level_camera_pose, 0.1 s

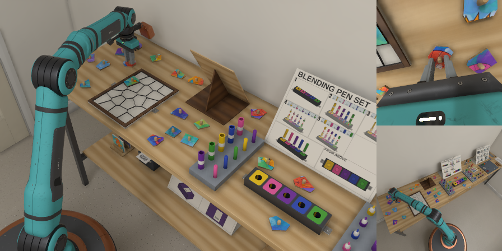R -281 1068 1551, 0 100 0, -74 1 67, 24. Base. Camera 1092, 0 69 72, 100 1 0
R430767638500600500426501567024 B500500500

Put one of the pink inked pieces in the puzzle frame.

R430767638500600500426501567000
